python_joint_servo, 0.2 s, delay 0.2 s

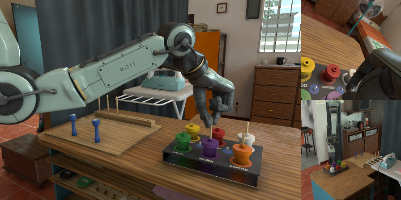R joints 11 10 103 10 -73 -15, 649 -57 153, 9 -1 -100, 99 7 8, 0, tips 20 47 149, 22 69 150, 8 53 81, -14 50 72. Torso joints 710. Base. Camera 251 -484 349, 42 87 -23, 90 -44 -1
arm.servo_j([0.189, 0.175, 1.804, 0.167, -1.266, -0.259])
arm.gripper.move(0.000)
arm.move_thumb(0.020, 0.047, 0.149)
arm.move_index(0.022, 0.069, 0.150)
arm.move_middle(0.008, 0.053, 0.081)
arm.move_ring(-0.014, 0.050, 0.072)
torso.move(0.710)
base.move(0.000, 0.000, 0.000)

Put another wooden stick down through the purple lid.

arm.servo_j([0.191, 0.157, 1.754, 0.172, -1.197, -0.273])
arm.move_thumb(0.021, 0.050, 0.148)
arm.move_index(0.023, 0.066, 0.149)
arm.move_middle(0.008, 0.052, 0.080)
